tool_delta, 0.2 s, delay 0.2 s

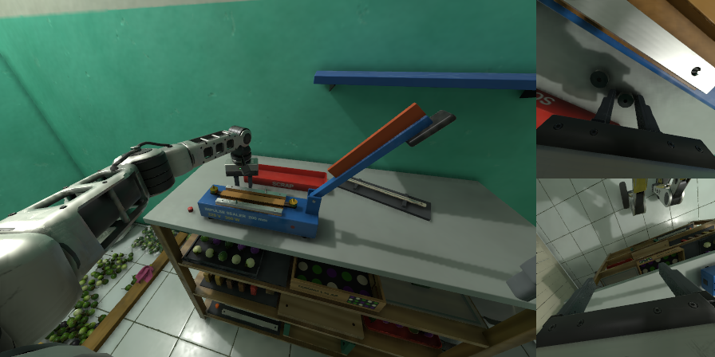R 337 208 74, 0 100 0, -93 0 38, 110. L -91 414 543, 0 100 -1, -100 0 -5, 34. Base. Camera 428, 0 56 83, 100 0 0

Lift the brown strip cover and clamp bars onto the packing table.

L502499458500500540500
